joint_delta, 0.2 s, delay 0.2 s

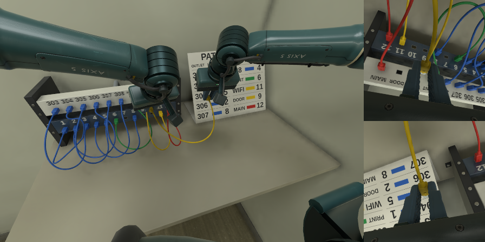R joints 122 53 -113 113 -101 74 -109, 515 -245 189, 52 -8 -85, 16 99 0, 13. L joints 121 1 -110 93 -100 77 -77, 508 -48 188, 63 10 -77, -15 99 1, 13. Torso joints 441. Base. Head -17 39. Camera 111 -25 445, 74 -23 -63, -30 -95 0

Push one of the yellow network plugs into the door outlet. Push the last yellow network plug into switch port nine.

R486491518443536460372494 L446502478465441413423494 B500500500
